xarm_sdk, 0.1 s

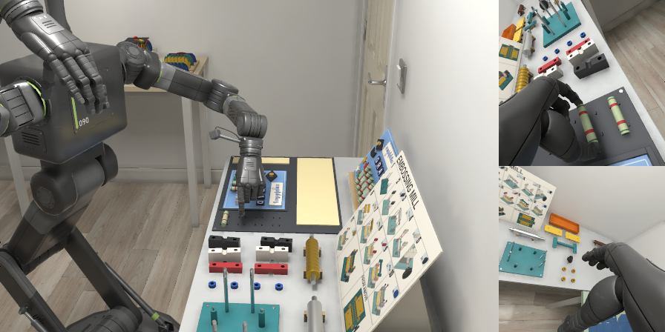R 426 -408 526, -1 0 -100, 100 0 -1, 96, tips 15 -12 123, 21 106 124, 4 106 125, -13 107 122, -28 104 102. L 438 130 45, -10 -5 -99, -48 88 1, 40, tips 15 -9 124, 15 -83 125, 6 -45 62, -10 -42 57, -22 -42 51. Base. Camera 1080 -1048 818, -42 80 -44, 89 45 -2
right.set_servo_cartesian([426.2, -408.2, 525.8, -179.6, -0.1, 90.1])
right.set_gripper_position(850)
right.move_thumb(15.0, -12.0, 123.1)
right.move_index(21.1, 105.6, 124.2)
right.move_middle(4.0, 106.3, 125.3)
right.move_ring(-12.5, 106.7, 121.6)
right.move_little(-28.1, 104.4, 102.2)
left.set_servo_cartesian([437.8, 130.2, 45.5, 179.7, -6.4, -151.3])
left.set_gripper_position(357)
left.move_thumb(15.0, -8.8, 124.5)
left.move_index(14.7, -83.4, 125.2)
left.move_middle(6.3, -44.9, 62.3)
left.move_ring(-10.2, -41.7, 56.7)
left.move_little(-21.8, -41.8, 51.4)
base.move(0.0, 0.0, 0.0)

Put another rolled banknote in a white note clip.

right.set_servo_cartesian([426.1, -408.2, 525.9, -179.7, 0.0, 90.1])
left.set_servo_cartesian([431.7, 140.5, 54.6, 179.1, -5.9, -140.7])
left.set_gripper_position(220)
left.move_thumb(17.2, -38.3, 119.6)
left.move_index(17.7, -53.7, 119.5)
left.move_middle(6.3, -44.9, 62.2)
left.move_ring(-10.5, -41.8, 56.8)
left.move_little(-21.7, -41.6, 50.6)
